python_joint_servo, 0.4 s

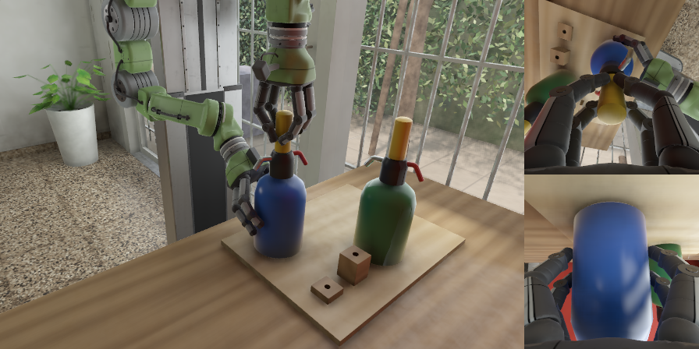R joints -16 -28 10 111 158 47 90, 484 -115 78, 80 11 -59, -13 99 0, 90, tips 19 -54 148, 18 51 147, -18 53 147, -18 -56 147. L joints -37 17 78 12 129 136 -172, 494 -113 254, 0 0 -100, -93 -37 0, 3, tips 19 9 145, 18 -10 146, -18 -7 145, -18 8 146. Torso joints 779. Base. Camera 983 -494 478, -74 51 -44, 56 83 2
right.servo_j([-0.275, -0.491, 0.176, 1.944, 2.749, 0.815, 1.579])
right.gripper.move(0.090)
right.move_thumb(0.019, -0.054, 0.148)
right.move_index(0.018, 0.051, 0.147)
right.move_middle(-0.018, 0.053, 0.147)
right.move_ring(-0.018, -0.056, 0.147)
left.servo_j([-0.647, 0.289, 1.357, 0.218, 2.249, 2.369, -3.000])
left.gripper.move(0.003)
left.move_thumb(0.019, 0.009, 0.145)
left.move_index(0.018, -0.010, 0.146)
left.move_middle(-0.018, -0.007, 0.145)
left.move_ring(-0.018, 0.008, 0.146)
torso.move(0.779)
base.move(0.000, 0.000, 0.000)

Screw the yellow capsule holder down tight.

right.servo_j([-0.273, -0.491, 0.174, 1.943, 2.753, 0.811, 1.578])
right.gripper.move(0.075)
right.move_thumb(0.019, -0.044, 0.147)
right.move_index(0.018, 0.030, 0.146)
right.move_middle(-0.018, 0.031, 0.146)
right.move_ring(-0.018, -0.028, 0.146)
left.servo_j([-0.647, 0.300, 1.353, 0.215, 2.241, 2.380, -2.980])
left.gripper.move(0.023)
left.move_thumb(0.019, 0.021, 0.147)
left.move_index(0.018, -0.021, 0.147)
left.move_middle(-0.018, -0.021, 0.146)
left.move_ring(-0.018, 0.021, 0.147)
